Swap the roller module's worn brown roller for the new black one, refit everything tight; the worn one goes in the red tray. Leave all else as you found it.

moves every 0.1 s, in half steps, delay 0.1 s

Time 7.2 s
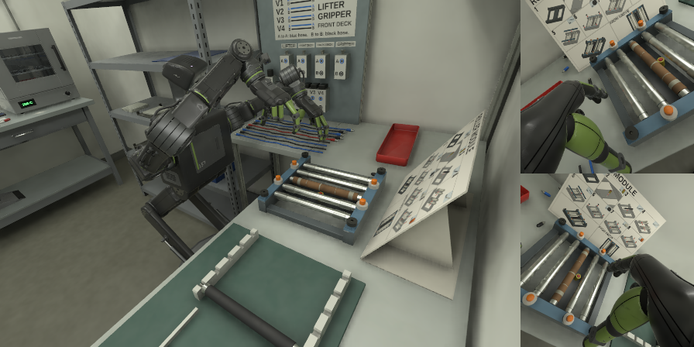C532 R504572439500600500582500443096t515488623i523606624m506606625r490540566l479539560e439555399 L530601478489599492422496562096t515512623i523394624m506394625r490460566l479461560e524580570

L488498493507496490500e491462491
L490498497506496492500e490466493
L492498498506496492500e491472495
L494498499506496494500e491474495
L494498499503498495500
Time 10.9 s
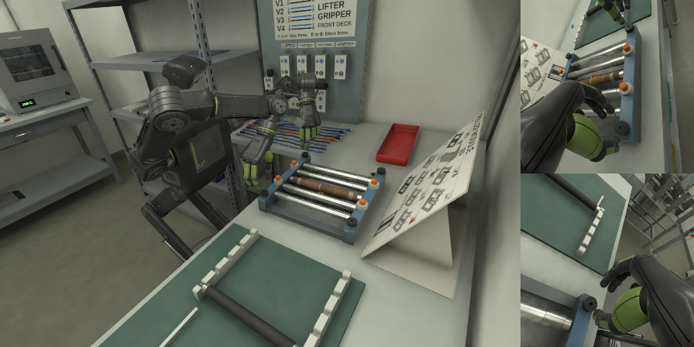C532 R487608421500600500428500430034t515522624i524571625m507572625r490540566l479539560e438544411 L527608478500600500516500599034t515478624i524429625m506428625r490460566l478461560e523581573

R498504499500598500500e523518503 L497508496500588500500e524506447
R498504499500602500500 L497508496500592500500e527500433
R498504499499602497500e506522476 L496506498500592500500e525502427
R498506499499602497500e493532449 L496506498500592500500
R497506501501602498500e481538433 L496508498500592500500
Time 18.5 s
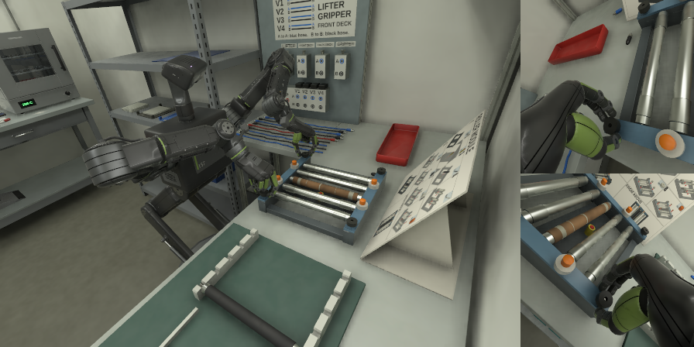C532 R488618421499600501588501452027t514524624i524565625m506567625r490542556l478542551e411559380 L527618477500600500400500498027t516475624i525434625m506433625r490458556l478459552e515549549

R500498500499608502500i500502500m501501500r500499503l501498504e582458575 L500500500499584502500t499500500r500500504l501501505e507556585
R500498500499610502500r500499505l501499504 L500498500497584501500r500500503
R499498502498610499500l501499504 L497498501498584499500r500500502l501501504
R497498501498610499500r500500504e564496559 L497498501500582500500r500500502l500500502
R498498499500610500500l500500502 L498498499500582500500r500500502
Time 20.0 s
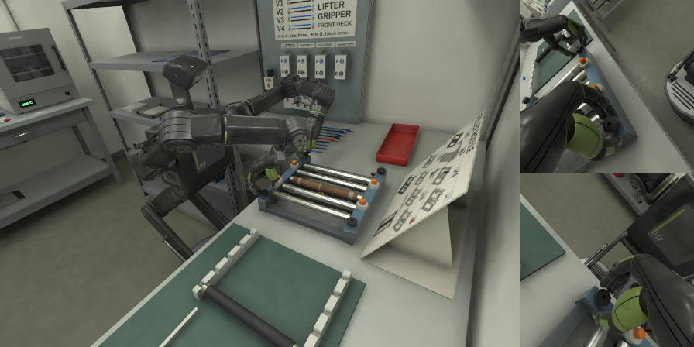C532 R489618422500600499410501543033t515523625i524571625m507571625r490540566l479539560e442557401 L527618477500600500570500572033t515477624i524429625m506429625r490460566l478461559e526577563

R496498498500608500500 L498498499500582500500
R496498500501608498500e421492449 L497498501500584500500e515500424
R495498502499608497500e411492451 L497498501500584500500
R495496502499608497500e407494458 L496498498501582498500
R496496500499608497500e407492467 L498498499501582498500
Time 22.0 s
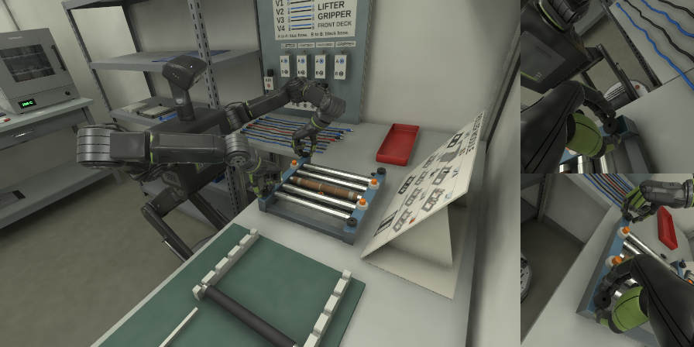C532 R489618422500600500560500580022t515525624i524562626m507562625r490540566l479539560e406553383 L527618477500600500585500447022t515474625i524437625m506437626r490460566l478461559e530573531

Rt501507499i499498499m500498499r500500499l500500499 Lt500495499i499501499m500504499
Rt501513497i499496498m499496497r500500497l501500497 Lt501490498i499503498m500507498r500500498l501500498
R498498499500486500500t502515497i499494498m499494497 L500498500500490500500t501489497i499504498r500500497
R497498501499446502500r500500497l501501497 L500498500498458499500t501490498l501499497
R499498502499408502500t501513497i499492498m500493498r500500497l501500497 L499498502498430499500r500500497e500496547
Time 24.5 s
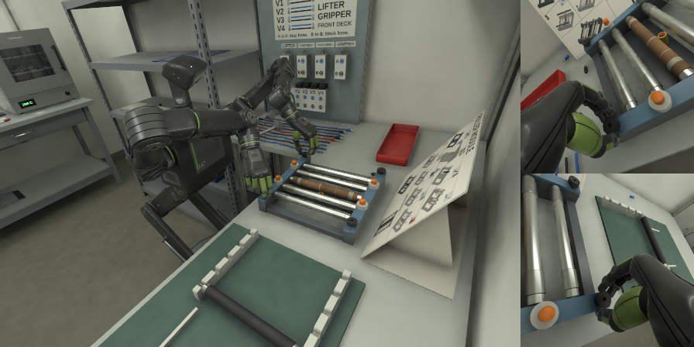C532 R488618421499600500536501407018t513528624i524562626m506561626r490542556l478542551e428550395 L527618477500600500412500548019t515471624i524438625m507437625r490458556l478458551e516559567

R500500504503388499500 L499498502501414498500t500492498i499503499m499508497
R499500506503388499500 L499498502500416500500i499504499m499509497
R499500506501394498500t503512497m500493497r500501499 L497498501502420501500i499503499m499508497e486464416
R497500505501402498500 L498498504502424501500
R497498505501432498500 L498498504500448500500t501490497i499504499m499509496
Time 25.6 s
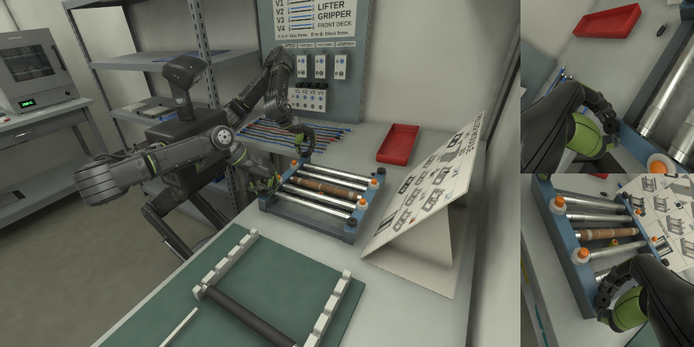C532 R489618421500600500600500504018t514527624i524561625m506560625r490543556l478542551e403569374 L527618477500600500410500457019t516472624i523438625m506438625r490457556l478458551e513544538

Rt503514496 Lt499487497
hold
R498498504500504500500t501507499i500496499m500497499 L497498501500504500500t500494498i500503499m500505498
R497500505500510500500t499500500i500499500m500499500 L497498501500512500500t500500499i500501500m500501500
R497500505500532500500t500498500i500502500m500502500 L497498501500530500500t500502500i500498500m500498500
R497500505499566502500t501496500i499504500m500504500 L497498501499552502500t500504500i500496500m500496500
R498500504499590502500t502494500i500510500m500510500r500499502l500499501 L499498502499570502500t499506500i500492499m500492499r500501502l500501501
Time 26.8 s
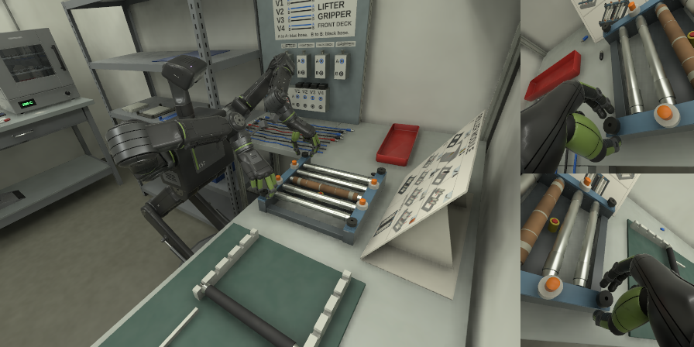C532 R488618422500600501553501415035t515522624i524571626m506573625r490541560l478540555e423554388 L527618477500600501407500537034t515477624i524428625m506428625r490459561l478460555e516555561

R498496499497610501500r500501503l500499502e562470580 L497498501497582501500r500500502l500500502e500558564
R498498499497610501500r500500502l500500501 L497498501500584500500r500500502l500500501
R498496499498610499500l500500501e549500553 L498498499500584500500
R497498496500608500500 L499498497500584500500
R497498496500608500500r500499501 L498498499498582499500
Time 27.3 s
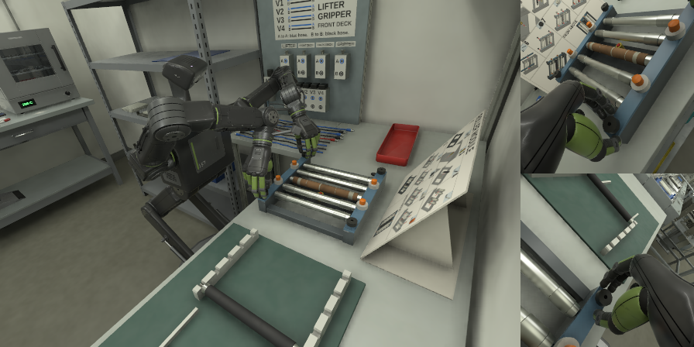C532 R489618422500600500454501411033t515523624i523571626m506571625r490541565l479539559e439549406 L527618477500600501460499592033t515477624i524429625m506429625r490460566l479461559e517570575

R496500498500608500500e528520510 L498500499498582499500
R497498501498608499500 L497500501500584500500
R497498501498608499500 L497498501500584500500
R496500498500608500500 L498498499500584500500e526504450
R496500498501608498500e481522454 L498498499500584500500
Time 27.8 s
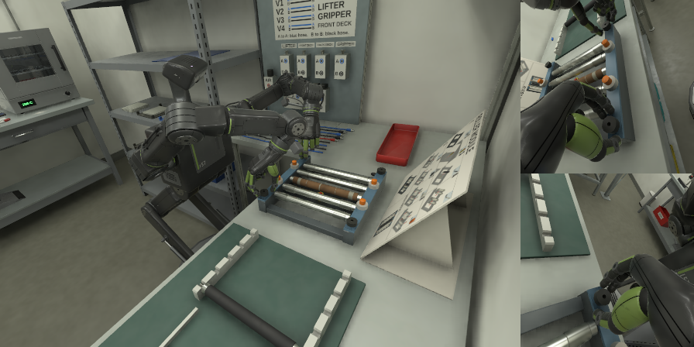C532 R489618422500600499400500493033t515523624i523571626m506571625r490540566l479539559e445554408 L527618477500600500536500593033t515477624i524429625m506429625r490460566l479461559e523577571

R496498498501608498500e466528437 L496498498500584500500
R496498500501608498500 L496498498500584500500
R496498500501608498500 L496496500500584500500e520500427
R496498500501608498500e425496445 L497498501500584500500
R496498500501608498500e415502442 L497498501500584500500
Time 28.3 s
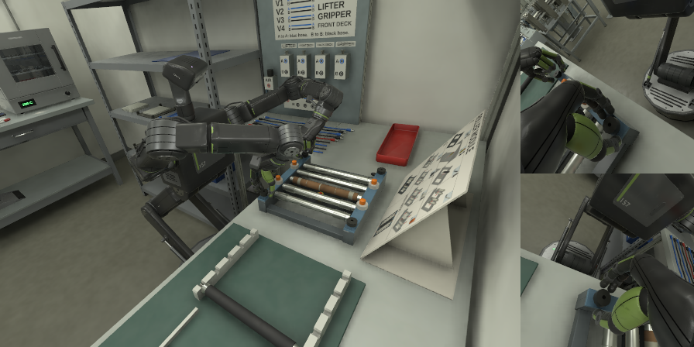C532 R489618421500600500442500581033t515523624i523571626m506571625r490540566l479539559e435557394 L527618477500600500592500540033t515477624i524429625m506429625r490460566l479461559e529577554

R496498500499608497500e409498450 L498498499501582498500
R496498500499608497500e406492459 L498498499501582498500
R497498501499608497500e408488472 L497498501501582498500e501492435
R496496503499596497500 L497498501501572498500e491474448
R496496503500554496500 L499498502501542498500
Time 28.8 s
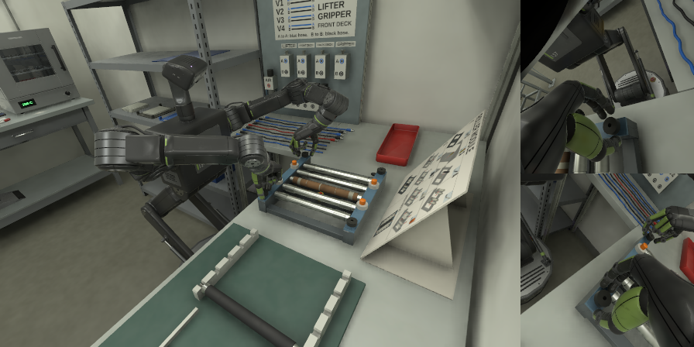C532 R489618421499600500539501592033t515523624i523571626m506571625r490540566l479539559e411555383 L527618477499600499593500463033t515477624i524429625m506429625r490460566l479461559e531576535

R498496504
hold
R499498502500500500500
R497498501
hold
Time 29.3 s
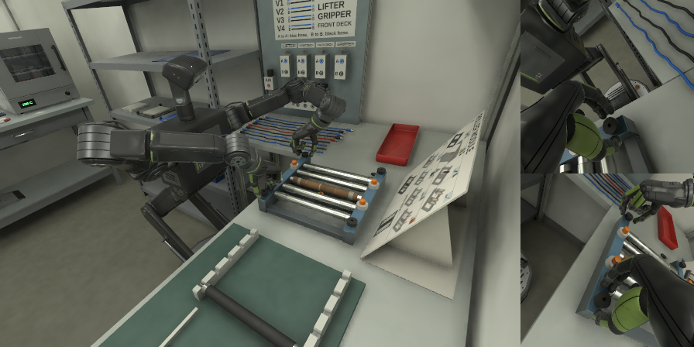C532 R489618421500600500560500580033t515523624i523571626m506571625r490540566l479539559e406552384 L527618477500600500585500447033t515477624i524429625m506429625r490460566l479461559e530573531

Rt500505500i500495500m500495500e501508494 Lt500496500i500504500m500505500
hold
R499498502i500495500m500495500e501510494 Li500504500m500505500
Rt500504500i500494500m500495500 Lt500497500i500504500m500505500
Rt500499500i500495500m500495500 Lt500497500i500504500m500505500
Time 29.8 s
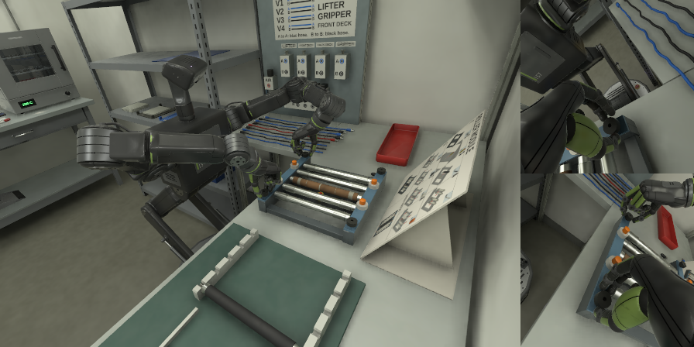C532 R489618421500600500560500580025t515526624i523566626m506566625r490540566l479539559e406553382 L527618477500600500585500447025t515474624i524433625m506434625r490460566l479461559e530573532

Rt500499500i500494500m500495500 Lt500502500i500504500m500505500
Ri500499500m500494500 Li500504500m500500499
Rt500506499i500497499m500498499 Lt500499500i499500500m500501499
Rt501513498i499495498m500497498r500500497l500500498 Lt501493499i499502499m500503499r500500499
Rt501516496i499493497m499495496l501500497 Lt501488498i499504499m500506499r500500497l500500497
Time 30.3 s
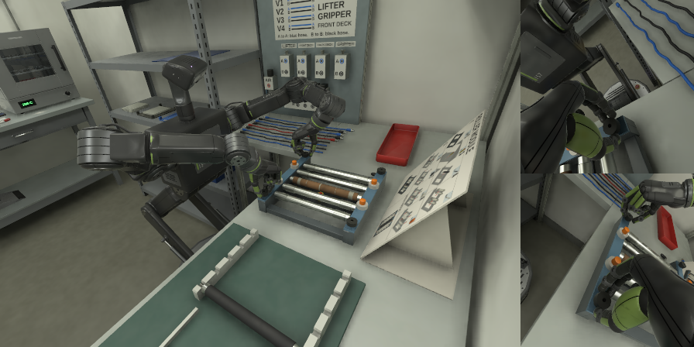C532 R489618422500600500560500580021t515526625i524562626m506561626r490540566l479539559e406554382 L527618477500600500585500447022t515474624i523437625m506437625r490460566l479461559e530573532

R497498501500486500500t501511497i499494498m500496498r500500497 L498498499500490500500t501492498i500504499l501500497e498494504
R499498502500444500500r500500497l501501497e541542483 L497498501500458500500t501491498m500506498r500500497e499494524
R499498502500408500500r500500497 L499498502500430500500r500500497l501499498
R499498502500392500500t501511497i499493498m500495498r500500497l500500498 L499498502500418500500i499504499l501500498e500502561
R499496502500390500500t501512497i499492498m499494498r500500497l500500498 L499498502498414499500t501489497i499505498m499506497r500500497l500500498
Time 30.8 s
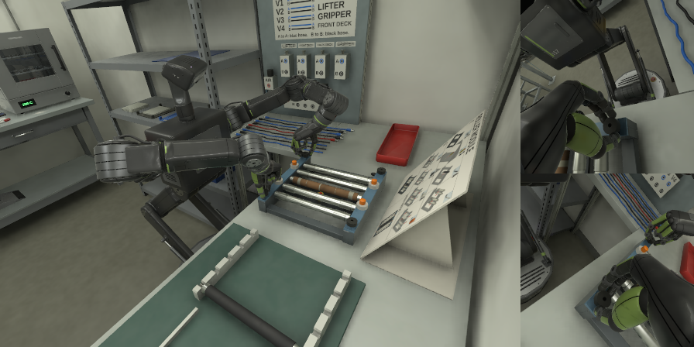C532 R488618421500600500517500599019t515528624i524563626m507562625r490540561l479540555e414561380 L527618477500600501598500480020t515472624i524437625m507438626r490460562l479460556e530573537

R499496502499390502500t500513496i498491497m499494497l500500498 L499498502498414499500t501488497m499507497l500500498e490498574
R499498502499390502500r500501498l500501498e591512550 L499498502500416500500t501487497i499506498r500499497l500500498
R500498500500390500500l500501498 L499498502500416500500l500499498
R500496500500390500500m500495498r499501498 L499498502498416499500r500499498
R500496500498390499500r499501499l500501499e556492557 L499498502498414499500r500499498l500499499e475498573
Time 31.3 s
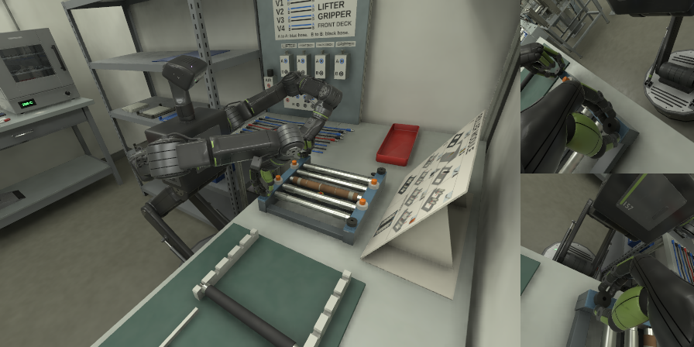C532 R488618421500600501424500565018t516529624i524563626m506561625r491541558l479541552e437567389 L527618477500600501582500557019t514472624i524437625m506438625r490459558l479460552e527573556

R502496501498388499500e539456568 L499498502498414499500
R500496500498388499500t499512497i499490497r500502499e523440569 L499498502498416499500
R500496500498390499500e508452549 L497498501500416500500m500508497r499499499l500499499
R500496500498390499500e496460534 L497498501501416498500e477498540
R500496500498390499500e482452529 L497498501501416498500
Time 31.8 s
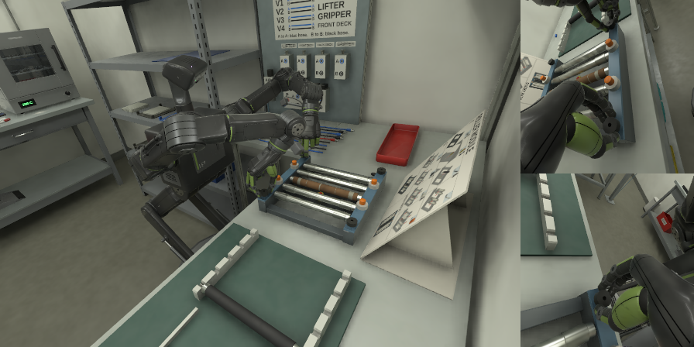C532 R488618422500600501405500467018t516530624i525563626m506562625r490543556l478542551e445558404 L527618477499600500517500599019t514471624i524437625m506438625r490458556l478458551e519571572

R500496500498392499500e472454515 L497498501501416498500
R500496500498392499500 L497498501501418498500e487472500
R500496500501392498500 L497498501501418498500e503488486
R502496501501390498500 L497498501501416498500
R501498503501390498500e440494450 L497498501501414498500e512468452
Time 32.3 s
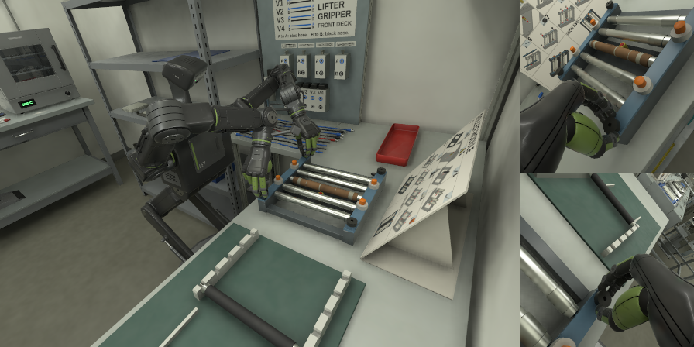C532 R488618421499600501478500403018t514529624i525563626m506562625r490543556l478542551e437550404 L527618477499600500443500582019t514471624i524437625m506438625r489458556l478458551e516567575

R499498502501388498500 L497498501501414498500
R501498503501388498500 L498498499501416498500
R498498504501388498500 L498498499503416499500
R498498504503390499500 L498498499503414499500e491444409
R498498504503392499500 L497498501503416499500
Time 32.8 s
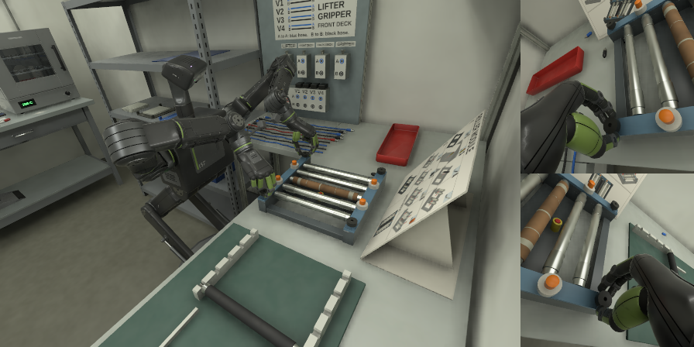C532 R488618421499600500573500432018t513529624i524562625m506562625r490543556l478542551e419554387 L527618477499600499401500516019t514471624i524437625m506438625r489458556l478458551e517555558

R498498504501396498500t503512497m500493497 L497498501501420498500e486462416
R498498504501404498500 L497498501500426500500
R498498504501436498500 L497496501500450500500
R500498504501474498500 Lt503488496r500499500
R500498504 L499498502
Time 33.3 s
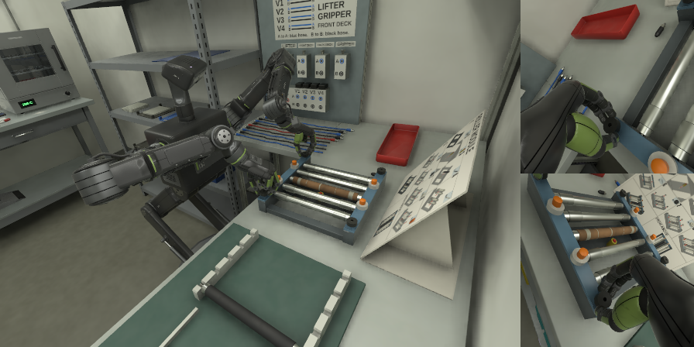C532 R489618421500600500600500502018t514528624i524561625m506561625r490543556l478542551e403569374 L527618477500600500410500457019t514471624i524437625m506438625r489457556l478458551e515547539

hold
R499498502500500500500t503514496m501495498
L498496499500500500500
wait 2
R498498504500502500500 Lt502489497
R498498504500508500500t501507499i499496499m500498499 L499498502500506500500t501495499i499503499m500504498
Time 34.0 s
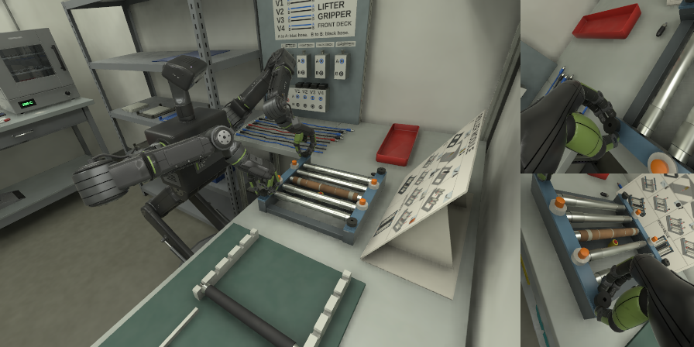C532 R489618421500600500600500504018t514528624i524561625m506561625r490543556l478542551e403569373 L527618477500600500410500457019t515471624i524437625m506438625r490457556l478458551e514547538

R498498504499518502500t500499500i500501500m500501500 L499498502500518500500t500501500i500499500m500499500
R498498504499550502500t500498500i500502500m500502500 L498498499499540502500t500502500i500497500m500497500
R498500504499580502500t501496500i500504500m500504500 L497498501499560502500t500504500i500496500m500495500
R499498502497598501500t501494500i500508500m500507500r500499502l500499501e562438549 L499498502500574500500t500505500i500494500m500492500r500502502l500501502
R500498500497608501500t501496500m500508500r500497504l501497503 L499498502498580499500t500503500m500492500r500502504l500501503
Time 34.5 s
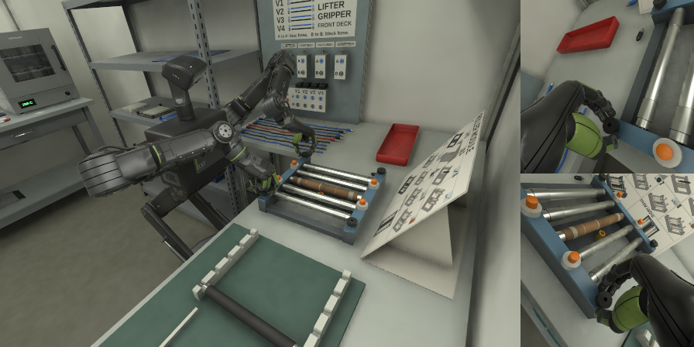C532 R488618421499600501595501470024t514525624i524564625m507565625r490543556l478542551e408564377 L527618477500600500401500484025t515474624i524434625m506435625r490457556l478458551e516549546

R501496498496612500500t501499500i499505500r500498506l501498505 L499498502498582499500m500496500r500502507l501502506e506546587
R498498499496612500500m500501500r500499504l500499503 L499500502500584500500l501501504
R498496499496612498500l500500502e576468574 L497500501500584500500t500500501m500501500l500500503
R497496496497612501500r500500502l500500502e564466579 L497500501499582502500m500501500r500500502l500500502
R497496496497612501500e556472577 L497498501499582502500r500500502
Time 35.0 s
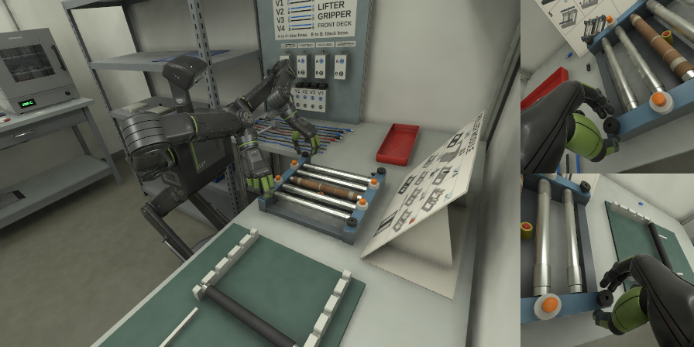C532 R489618422500600501525501403034t515522624i524571625m507571625r490541562l478539556e428552394 L527618477500600500418500558033t515477624i524429625m506428625r490459563l478460557e518562567

R497496496496610500500r500500502 L498498499500584500500r500500502
R497498496497610501500r500500502l501500502 L498498499500584500500l501500501
R497498496500608500500r500500502e540516528 L498500499499584502500
R496498498498608499500r500500502 L498500499499584502500
R497498501498608499500l500500501 L497498501498584499500l500501501e517516482
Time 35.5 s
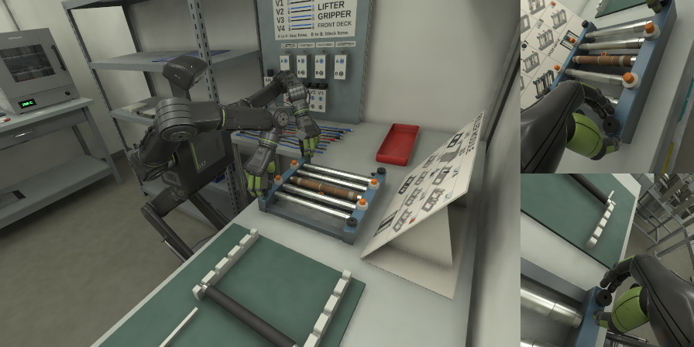C532 R489618422500600501429501429034t515522624i524571625m507571625r490540565l479539559e442550408 L527618477500600501483499599033t515477625i524429625m506429625r490459565l479460559e519575576

R496500498500608500500 L497498501498584499500
R496500498500606500500 L498498499500582500500
R496498498500606500500 L496498498500584500500
R496498498501608498500e474524446 L496498498500584500500e526498439
R496498500499608497500 L498498499500584500500
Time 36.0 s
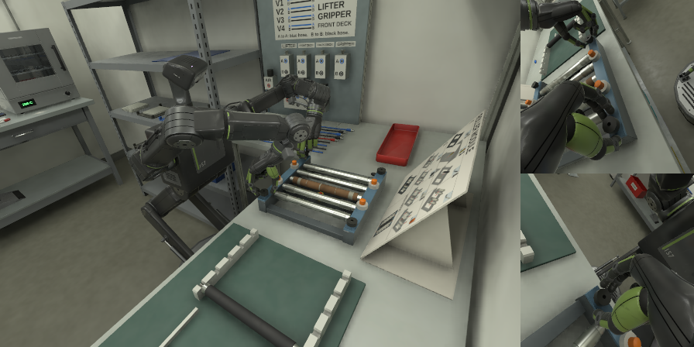C532 R489618422500600500403500523034t515522624i524571625m507571625r490540566l479539560e444555405 L527618477500600500557500582033t515477625i524429625m506429625r490459566l478461560e525578566

R494500499500608500500 L498498499500584500500
R496498500500608500500e432500444 L497498501500584500500e519498426
R497498501501610498500e420504437 L497498501501582498500
R496498500499610497500e410500443 L496498500501582498500
R496498500499608497500e406496455 L496498500500584500500
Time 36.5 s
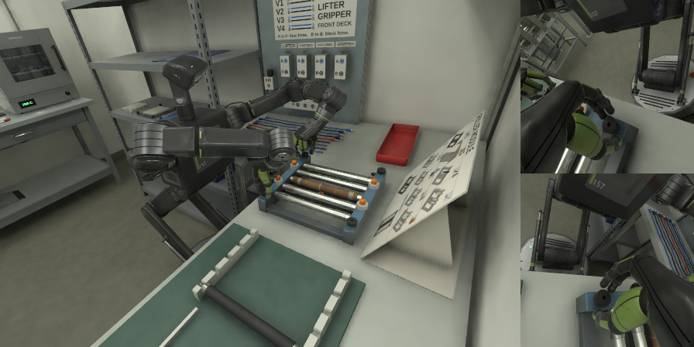C532 R489618422499600500469500595034t515522624i524571625m507571625r490540566l479539560e428557389 L528618477500600500599500517033t515477625i524429625m506429625r490459566l478461560e530578547

R497496501499608497500e406488468 L498498499501584498500
R497496501499606497500e411478485 L500498500501582498500e492474439
R496496503500574496500 L499498502501556498500e487462459
R495496504500532496500 L499496502500524500500
R498498504
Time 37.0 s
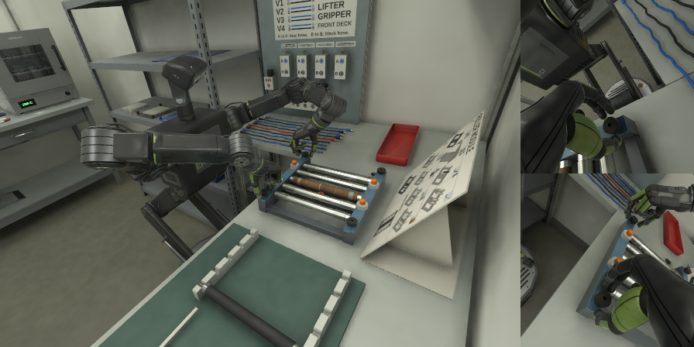C532 R488618421499600500558500582034t515522624i524571625m507571625r490540566l479539560e407553383 L527618477500600500586500449033t515477625i524429625m506429625r490459566l478461560e530573532

hold
hold
L497498501
Rt500505500i500495500m500496500 Lt500494500i500504500m500505500
R499496502e503508495
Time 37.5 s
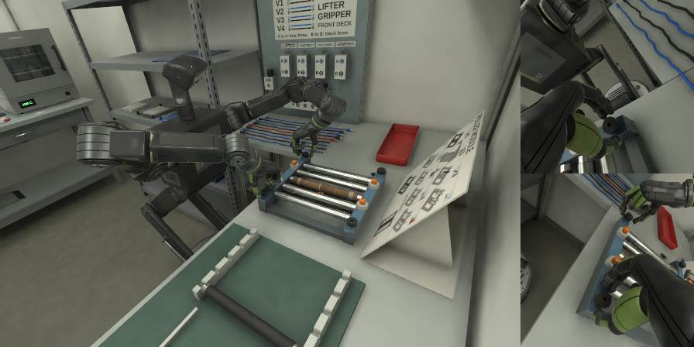C532 R489618421500600500560500580034t515522624i524571625m507571625r490540566l479539560e406552383 L527618477499600500585501447033t515477625i524429625m506429625r490459566l478461560e529573531

Ri500495500m500496500e501510494 L497498501t500494500i500504500m500505500
Rt500501500i500495500m500496500 Lt500499500i500504500m500505500
Rt500499500i500495500m500496500 Li500504500m500505500
Ri500495500m500495500 Li500504500m500505500
Ri500499500m500495500 Li500505500m500500499
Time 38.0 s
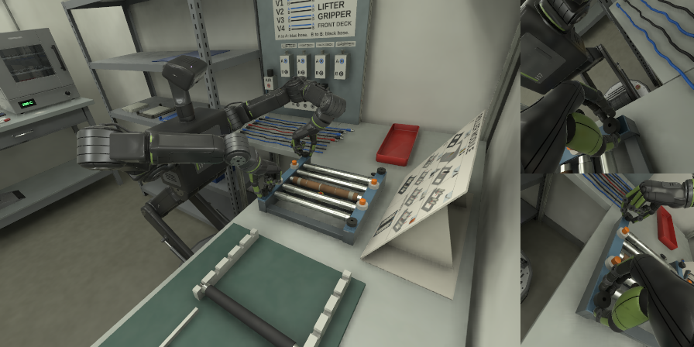C532 R489617421500600500560500580023t515526624i524564626m506564625r490540566l479539560e406553383 L527618477499600500585500447022t515473625i524435625m506436626r490459566l478461560e529573531

Rm500495500 Lt500495499i500501500m500502499
Rt500506499i500496499m500499499 Lt501489497i499502499m500504498r500500499l501500499
Rt501511498i499493498m499497498r500500497l500500498 Lt501486496i499504498m500506498r500500497l501500497
Rt501514497i499492498m499495497l501500497 Lt501488497
Rt500510498i499494498m500496498r500500497 Lr500500497l501500497
R497498501500486500500i499493498m500495499r500500497l501501497e510518489 L497498501501490498500r500500497l501499497
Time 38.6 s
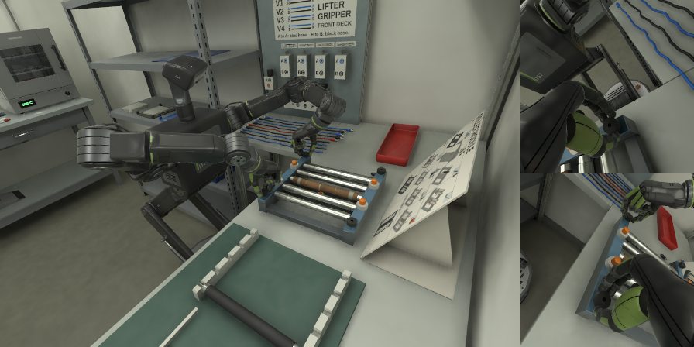C532 R489618422500600500560500580019t515527624i524562626m506561625r490540564l479539558e406553383 L527618477499600500585500447019t515471624i524436625m507437625r490459563l479461557e529573531

R497498501499446502500r500500497 L499498502501458498500
R498498499499408502500r500500497l500500498 L499498502500428500500r500500497l500500498e500498547
R499498502500392500500t501510498m500495498r500500497l500500498 L499498502500416500500m499506498l500500498
R499498502500390500500t501512497i498491497m500494497l500500498 L499498502498416499500t502488497i499505499m499507498r500499497l500500498
R500498500500390500500t500514496m500494497r500501497l500501498 L499498502498416499500t503486496i499506498l500499498e492500575
